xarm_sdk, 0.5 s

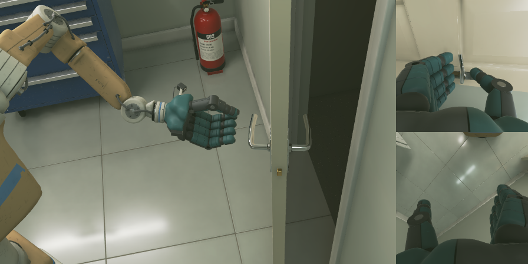R 662 -241 967, 0 0 -100, 0 100 0, 156, tips 0 -96 181, 43 93 184, 14 93 184, -14 93 184, -43 93 184. L 290 654 1034, 85 50 -17, 15 8 99, 39, tips 0 34 180, 43 -31 184, 14 -31 184, -14 -31 184, -43 -31 184. Camera 891 -86 2162, -45 45 -77, 80 59 -12
right.set_servo_cartesian([662.0, -241.2, 967.0, -179.8, -0.1, -180.0])
right.set_gripper_position(850)
right.move_thumb(0.0, -95.8, 180.6)
right.move_index(42.7, 92.8, 183.7)
right.move_middle(14.2, 92.8, 183.7)
right.move_ring(-14.2, 92.8, 183.7)
right.move_little(-42.7, 92.8, 183.7)
left.set_servo_cartesian([289.7, 654.0, 1033.8, 99.8, -0.1, 120.4])
left.set_gripper_position(214)
left.move_thumb(0.0, 34.0, 180.3)
left.move_index(42.7, -31.3, 183.6)
left.move_middle(14.2, -31.3, 183.6)
left.move_ring(-14.2, -31.3, 183.6)
left.move_little(-42.7, -31.3, 183.6)

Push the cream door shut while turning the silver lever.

right.set_servo_cartesian([661.6, -241.4, 967.2, -179.9, -0.1, -180.0])
left.set_servo_cartesian([326.5, 672.0, 1024.3, 99.7, -0.1, 119.8])
left.set_gripper_position(217)
left.move_thumb(0.0, 34.0, 180.0)
left.move_index(42.7, -31.4, 183.0)
left.move_middle(14.2, -31.4, 183.0)
left.move_ring(-14.2, -31.4, 183.0)
left.move_little(-42.7, -31.4, 183.0)
